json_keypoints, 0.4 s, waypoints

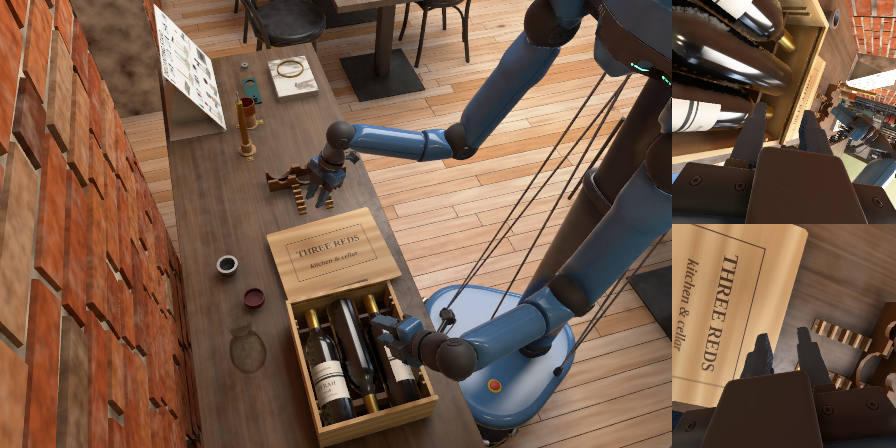R 597 -291 129, 34 5 -94, 50 -85 14, 29. L 560 167 188, 38 -70 -60, 17 -59 79, 36. Base. Camera 801 655 1264, -16 -59 -79, -96 27 0
{"right": {"points": [556.0, -296.5, 241.7, 584.4, -269.8, 125.7, 608.8, -311.3, 132.3]}, "left": {"points": [513.6, 251.7, 260.3, 564.2, 151.0, 210.5, 554.9, 184.0, 165.9]}, "base": [0.0, 0.0, 0.000]}

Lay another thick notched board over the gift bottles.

{"right": {"points": [541.1, -440.7, 220.3, 583.2, -414.5, 108.4, 591.2, -462.4, 110.7]}, "left": {"points": [485.4, 249.4, 261.6, 529.7, 140.7, 223.8, 544.3, 175.7, 182.3]}}
